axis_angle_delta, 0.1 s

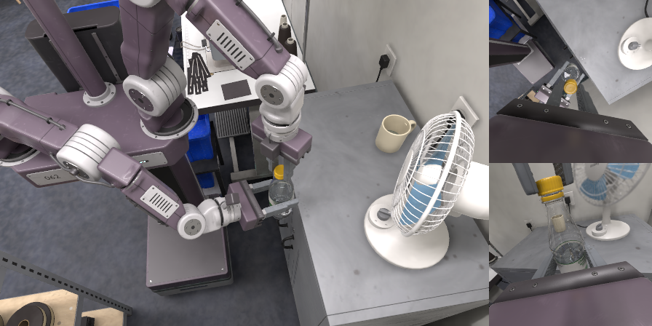R 248 451 116, -25 93 -27, 97 26 0, 57. L 252 434 241, 0 0 -100, 76 65 0, 30. Camera 625 354 855, -55 0 -83, 14 99 -9

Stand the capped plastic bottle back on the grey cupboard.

right position: 0.0 -0.1 0.1; rotation: 0.16 0.67 0.73 0.8; gripper: 5.2
left position: 0.0 0.0 -0.1; rotation: -0.03 0.02 -1.00 2.0; gripper: 2.1
